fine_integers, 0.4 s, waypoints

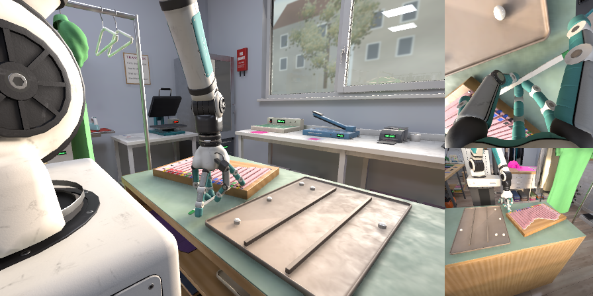R 447 230 38, 3 0 -100, -28 96 0, 10, tips 0 -13 147, 105 -34 135, 8 11 147, -8 10 147, -106 -34 135. Base. Camera 100 -234 299, 62 75 -21, 77 -64 -2
44660,23046,3791,-4401,30808,12,999,0,-1267,14680,10484,-3442,13514,807,1053,14657,-779,1048,14677,-10603,-3443,13504,0,0,0

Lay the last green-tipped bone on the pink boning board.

48492,24103,4142,-4258,30814,24,0,0,-1004,14544,10523,-3475,13500,768,866,14654,-751,847,14584,-10598,-3434,13512,2,-36,-7
